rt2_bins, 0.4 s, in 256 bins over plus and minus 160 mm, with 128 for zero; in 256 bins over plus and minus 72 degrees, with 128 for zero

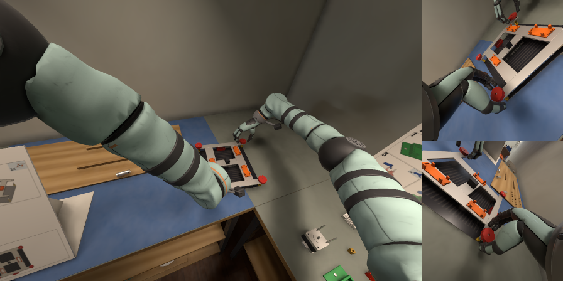R 641 -288 49, 0 1 -100, 14 99 1, 39, tips 12 13 105, 20 65 106, 5 65 106. L 437 -73 49, 0 0 -100, -100 2 0, 38, tips 13 -14 104, 20 -65 105, 5 -65 105. Base. Head -12 30. Camera 192 -21 482, 72 -18 -67, -20 -98 4

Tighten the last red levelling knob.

0 128 126 128 128 128 127 171 128 133 128 128 124 128 128 122 128 127 127 128 128 128 127 170 128 123 128 128 132 128 128 132 128 128 128 128 128 128
